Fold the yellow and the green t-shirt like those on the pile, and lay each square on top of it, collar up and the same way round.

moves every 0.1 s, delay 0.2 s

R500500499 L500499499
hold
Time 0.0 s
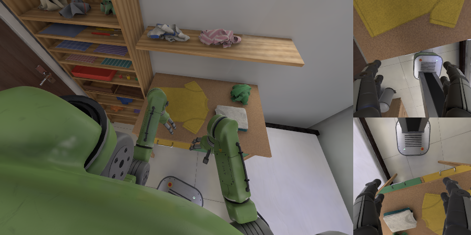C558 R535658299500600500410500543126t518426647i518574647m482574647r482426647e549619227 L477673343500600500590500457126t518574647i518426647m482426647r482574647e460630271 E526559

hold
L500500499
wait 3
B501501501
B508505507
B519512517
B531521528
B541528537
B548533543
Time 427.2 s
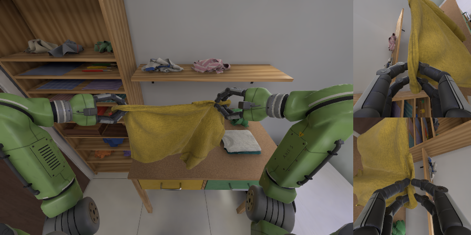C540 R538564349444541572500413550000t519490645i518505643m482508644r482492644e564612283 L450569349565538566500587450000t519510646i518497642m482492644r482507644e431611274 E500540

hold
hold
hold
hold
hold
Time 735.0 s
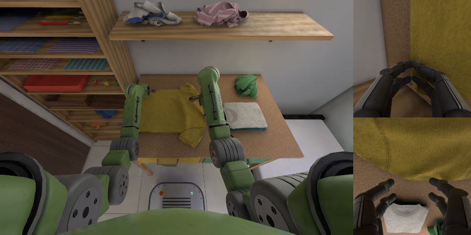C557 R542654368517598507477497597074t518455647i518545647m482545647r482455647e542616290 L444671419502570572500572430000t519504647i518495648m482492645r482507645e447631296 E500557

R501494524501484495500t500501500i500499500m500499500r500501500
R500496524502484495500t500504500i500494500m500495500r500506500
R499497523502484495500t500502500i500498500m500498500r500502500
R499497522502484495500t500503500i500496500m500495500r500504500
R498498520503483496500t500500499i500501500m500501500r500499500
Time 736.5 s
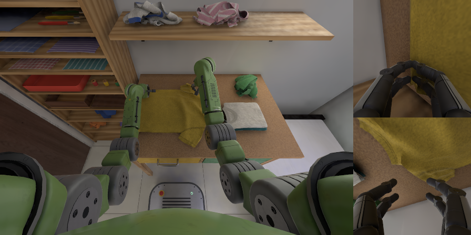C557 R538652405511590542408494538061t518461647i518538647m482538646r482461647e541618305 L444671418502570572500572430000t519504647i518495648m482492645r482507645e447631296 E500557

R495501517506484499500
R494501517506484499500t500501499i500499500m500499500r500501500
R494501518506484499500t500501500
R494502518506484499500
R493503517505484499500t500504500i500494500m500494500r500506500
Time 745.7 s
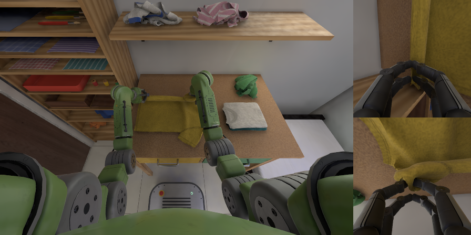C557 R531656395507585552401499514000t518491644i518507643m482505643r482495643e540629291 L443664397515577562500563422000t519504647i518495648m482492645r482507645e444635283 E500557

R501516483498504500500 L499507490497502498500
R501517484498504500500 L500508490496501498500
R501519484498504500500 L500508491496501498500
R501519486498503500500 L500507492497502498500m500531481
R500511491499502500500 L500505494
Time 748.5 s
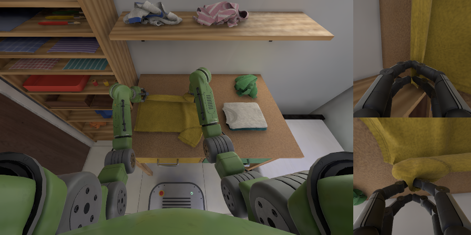C557 R530651401507585552401500514000t518490644i518507643m482505643r482495643e539624297 L443660400515575565500566425000t519504647i518495648m482492645r482507645e444634285 E500557

R499479520503498500500 L501490514507499502500
R499482518503497500500 L500491512507499502500
R500488510503498500500 L500494506506499501500
R501493500503501500500 L500497500505499500500
R501499488503503499500 L500500492504500499500
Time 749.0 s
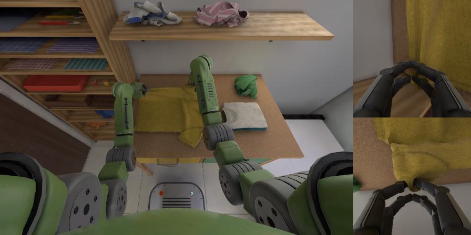C557 R529641410506583556401500511000t518490644i518507643m482505643r482495643e538617304 L443655406511567574500574433000t519504647i518495648m482492645r482507645e445634286 E500557

R500501478502504499500 L500501486503501499500
R500504471502504500500 L500501481503502499500
R501505468502504500500 L500502480503502499500
R501507469502504499500 L500504481502502499500
R501509472502504499500 L500505483501502498500
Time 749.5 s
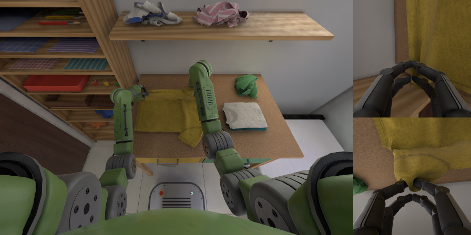C557 R529643398510580559402500518000t518490644i518507643m482505643r482495643e538624295 L443656399514562577500578437000t519504647i518495648m482492645r482507645e445637278 E500557

R500511475502503500500 L499506485
R501514477502502499500 L499507487500501499500
R500516479501502499500 L500508488500502499500
R501518479501502499500 L500509488
R501519481502502500500 L500510488500501499500
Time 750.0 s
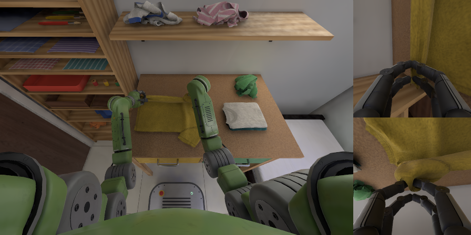C557 R529649387514578561402500522000t518490644i518506643m482505643r482495643e539632281 L443660393517561577500578438000t519504647i518495648m482492645r482507645e446640271 E500557

R500520483502502500500 L500509490500501498500
R500521485 L500510491499502499500
R501522486 L500511492498502499500
R501523488 L500512492497501499500
R500524490r500527483 L500513493497500499500
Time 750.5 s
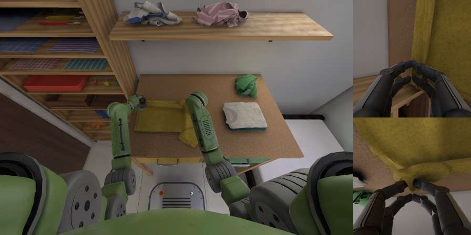C557 R529660379515577562403500524000t518490644i518506643m482505643r482495643e542637271 L443665388521562575500577436000t519504647i518495648m482492645r482507645e446642266 E500557

R500519492 L500510495498500500500
R501509496 L500505497
hold
R500500499
hold
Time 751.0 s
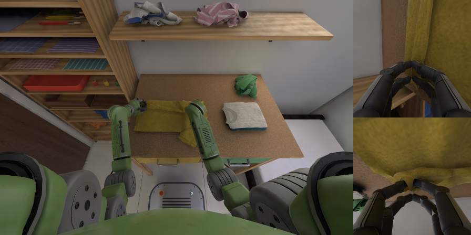C557 R530667376515577562403500524000t518490644i518506643m482505643r482495643e543640266 L443670386521564573500575434000t519504647i518495648m482492645r482507645e446642265 E500557

R500494503 L500496501
R501484510500498500500 L500490505500499501500
R501477517500497500500 L501487509
R500476520500497500500 L501486511500498502500
R500478520500497500500 L501487511
R500480520500497500500 L501488510500498502500
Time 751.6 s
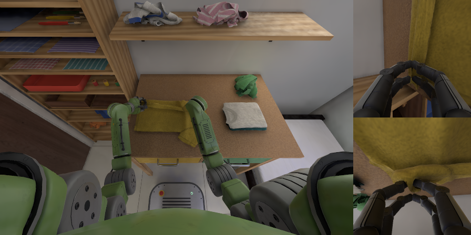C557 R529661382514577563402500522000t518490644i518506643m482505643r482495643e541637273 L443666389520565574500575434000t519504647i518495648m482492645r482507645e446641269 E500557

R501483521500497500500 L500490511
R501486522501496500500 L500492511500498501500
R501489522501496500500 L501494512500498502500
R501492523501495500500 L501495513500498502500
R501493525501494500500 L501496513500498502500
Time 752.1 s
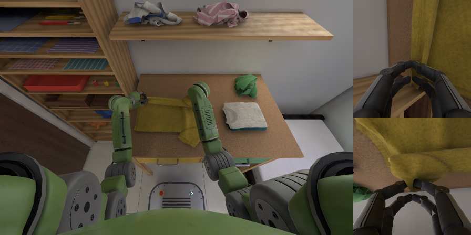C557 R529652393510576564401500515000t518490644i518506643m482505643r482495643e540632284 L443661395516565574500575434000t519504647i518495648m482492645r482507645e445638275 E500557

R501494526501493500500 L500497513
R501495526501492500500 L501497514501498502500
R501496527501492500500 L501497515501498502500
R501497527501493500500 L501498515500498502500
R501497527501493500500 L500497515500498502500
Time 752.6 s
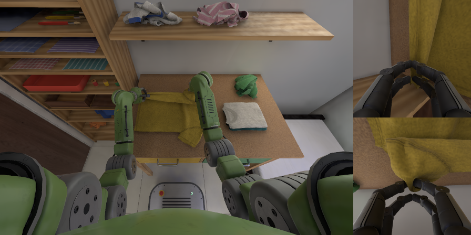C557 R529650407502576565400500504000t518490644i518507643m482505643r482495643e540626295 L443660403511566575500575434000t519504647i518495648m482492645r482507645e446636282 E500557

R501501527502493500500 L500500516500498502500
R501505528503493501500 L500503517
R501511528503493501500 L501506518500498501500
R500515528503493500500 L501509518500498502500
R500515523504493500500 L500509516501498502500
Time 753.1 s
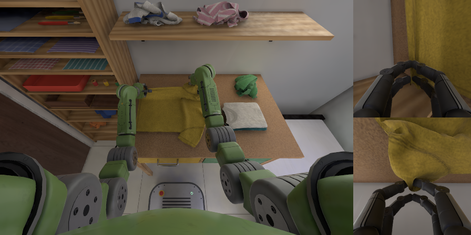C557 R529651423494574566400500491000t518490644i518507643m482505643r482495643e542619307 L443661412507566575500575434000t519504647i518495648m482492645r482507645e446633290 E500557

R500511516504493501500 L500507511501498502500
R501504504 L500502502501499501500
R501496491501501500500 L500496494501501500500
R500491478499504500500 L500493487501502499500
R500487470499505500500 L499491482502502498500
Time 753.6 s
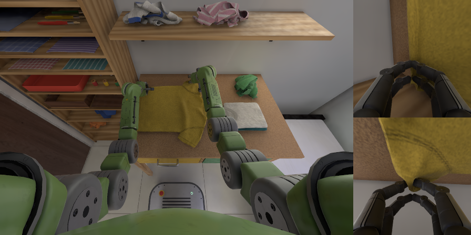C557 R529656431487572568402500482000t518490644i518507643m482505643r482495643e543618309 L443665417504566575500575434000t519504647i518495648m482492645r482507645e446632292 E500557

R500488467499505499500 L499493480502502498500
R500492468499505499500 L499495481501502498500
R500497470499505500500 L500498482501502498500
R500503471499505500500 L500500483501502498500
R500506471499505500500 L499503483501503498500
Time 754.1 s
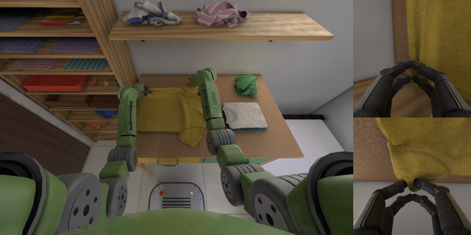C557 R529651417493573569400500490000t518490644i518507643m482505643r482495643e542626298 L443661409509564577500577436000t519504647i518495648m482492645r482507645e446635284 E500557

R500508472499505500500 L499503483501503498500
R501509473500505500500 L499504483501503498500
R500511475500505500500 L500505485501502498500
R500514477500505500500 L500507486501502498500
R501517479500505500500 L500509486500502498500
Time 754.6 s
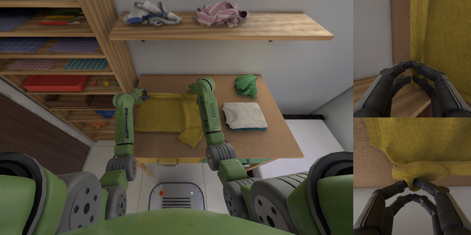C557 R529655402499573568400500499000t518490644i518507643m482505643r482495643e542632285 L443663401515562577500578438000t519504647i518495648m482492645r482507645e445639276 E500557

R501520480500505500500 L500510487500502498500
R500522481500505499500 L500512488500502499500
R500518485500504499500 L499510491500502499500
R500510492 L499505495
R501502498500501500500
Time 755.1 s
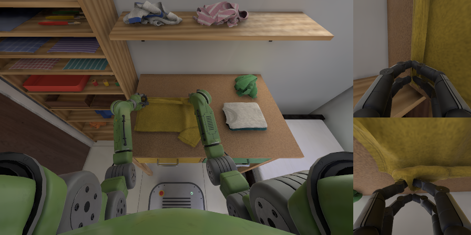C557 R529665392506573568400500508000t518490644i518506643m482505643r482495643e542637275 L443669394519561577500578438000t519504647i518495648m482492645r482507645e445641271 E500557

hold
L501499499
hold
R500494498503500500500 L500498499
R500486497508501499500 L500496499
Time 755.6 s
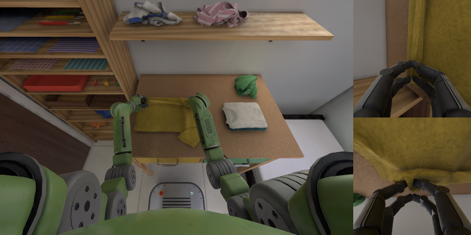C557 R530667391507573568400500510000t518490644i518506643m482505643r482495643e542637275 L443670394520561577500578438000t519504647i518495648m482492645r482507645e445641270 E500557

R500482495511503499500 L500495498
R500482495513503499500 L500495498
R500484495513503498500 L500495498
R500486494513503498500 L500496498
R500487494513503498500 L500497498
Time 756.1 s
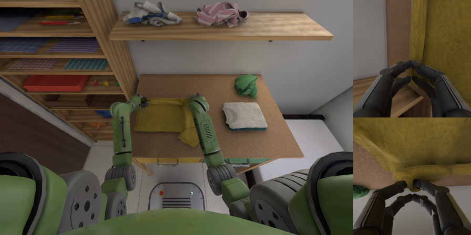C557 R530660390510561579401500513000t518490644i518506643m482505643r482495643e543640267 L443668393520561577500578438000t519504647i518495648m482492645r482507645e445641270 E500557

R500489493513503497500 L500498498
R500490492513503497500t500520489 L501498497
R499491492513502498500 L501498497
R500494493510502498500t500518491i500476486m500477486r500524486 L500499496t500477485i500536475m500528483r500471482
R500497496506501499500t500507496i500490495m500490495r500510495 L500501495t500489493i500520488m500516493r500484492
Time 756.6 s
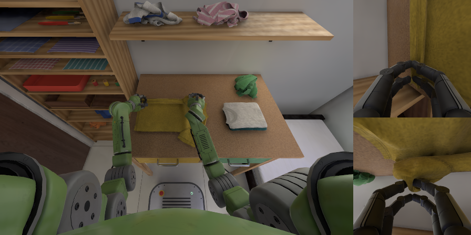C557 R529653387517541589402500519000t518490644i518506643m482505643r482495643e545643259 L443667393520561577500578438000t519504647i518495648m482492645r482507645e445641270 E500557

Rt500495501i500507502m500508502r500492502 L500501494497500500500t500502498i500501496m500502500r500498499
R501499498t500486502i500517503m500519503r500481503 L500499494492500500500t500512500i500488499m500491502r500510502
R501499497t500490503i500514504m500513503r500487503 L500497494488500500500t500506501i500493500m500496502r500505502
R500500497t500490501i500514502m500513502r500487502 L501497493486500500500t500509501i500490501m500491502r500509501
R500500497t500497500i500505501m500505501r500495501 L501499492486500500500t500509500i500490500m500490500r500509500
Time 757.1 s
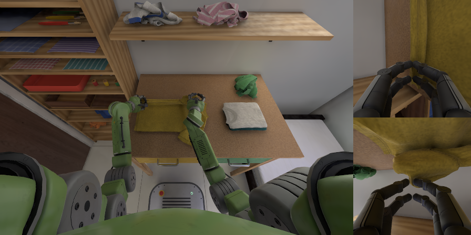C557 R529652386518534592402500520019t518481646i518516645m482516645r482484645e545644257 L443667390520566572500573432006t519512646i518490646m482489646r482512646e445639271 E500557

R500500496t500493500i500508500m500509500r500491500 L500501492486500500500m500492500
R500499496t500496500i500503500m500505500r500495500 L500501493486500500500
R500499497t500492500i500508500m500509500r500491500 L500502494486500500500
R501495496497500501500t500493500i500507500m500507500r500493500 L500503491487500501500
R501489493492500502500 L500502486488500500500
